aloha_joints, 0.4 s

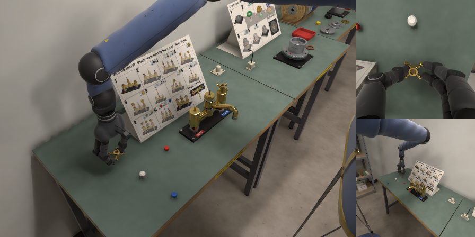R joints 84 11 -110 77 -67 -1 78, 820 40 58, 0 1 -100, 21 98 1, 29, tips 0 -26 176, 15 26 178, -15 25 178. Torso joints 899. Camera 312 507 844, 34 -64 -69, -88 -47 0
[1.466, 0.194, -1.928, 1.337, -1.171, -0.021, 1.365, 0.19, 0.000, -0.026, 0.176, 0.015, 0.026, 0.178, -0.015, 0.025, 0.178, 0.899]

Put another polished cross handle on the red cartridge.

[1.543, 0.334, -1.925, 1.566, -1.200, -0.028, 1.276, 0.09, 0.000, -0.011, 0.171, 0.015, 0.014, 0.174, -0.015, 0.015, 0.175, 0.899]
